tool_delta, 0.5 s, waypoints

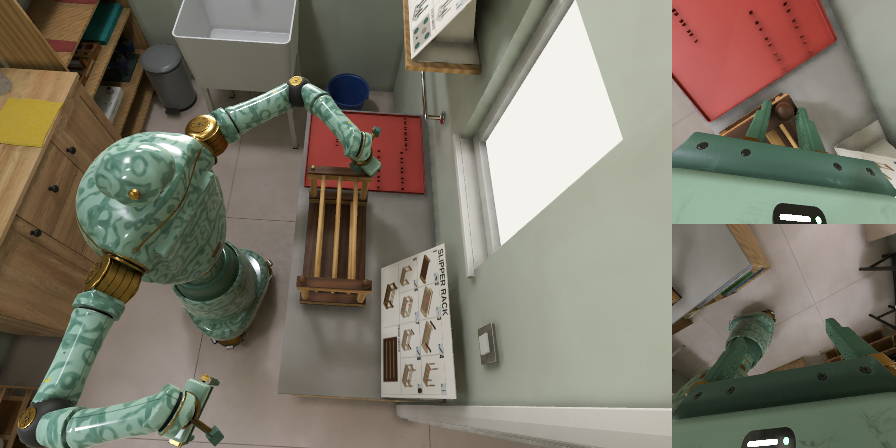R -278 987 -11, 0 100 0, -35 0 -94, 110. L 141 1058 701, 25 94 23, 68 0 -74, 34. Base. Camera 1297, 3 90 43, 100 -3 0

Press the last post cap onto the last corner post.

R500500500500500500500 L514500460500500502500 B500499500
